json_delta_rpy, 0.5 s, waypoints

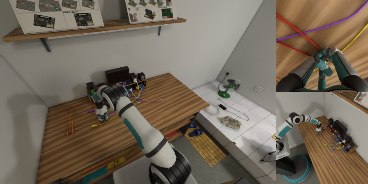R 665 211 16, -5 0 -100, -99 10 5, 26, tips 0 28 100, 6 -1 144, 10 13 146, -11 15 146, -6 -2 144. Base. Camera 18 154 866, 67 -30 -68, -41 -91 0

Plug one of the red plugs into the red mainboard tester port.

{"arm": {"position": {"x": -0.8, "y": -0.1, "z": -2.2}, "rotation": {"roll": 0.0, "pitch": 0.5, "yaw": -0.4}, "grip": 0.06, "thumb": {"thumb_x": 0.0, "thumb_y": -0.2, "thumb_z": -0.7}, "index": {"index_x": -1.5, "index_y": -2.6, "index_z": 2.4}, "middle": {"middle_x": -1.5, "middle_y": -1.2, "middle_z": 1.9}, "ring": {"ring_x": 6.1, "ring_y": -6.8, "ring_z": 0.2}, "little": {"little_x": 4.1, "little_y": -1.2, "little_z": 2.5}}, "base": {"forward": 0.0, "left": 0.2, "turn_left": 0.0}}
